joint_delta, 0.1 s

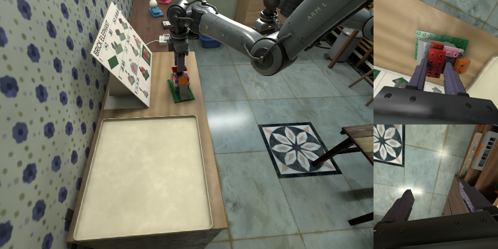R joints 15 -9 -31 78 7 -95 25, 463 6 127, 0 0 -100, 0 100 0, 94. L joints 16 7 11 78 36 -96 31, 490 412 124, 0 0 -100, -98 19 0, 36. Torso joints 657. Base. Camera -139 708 609, 54 -29 -79, -45 -89 3

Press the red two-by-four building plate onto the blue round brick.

R499500500500500500500500 L479517500544504466496500 B500500500
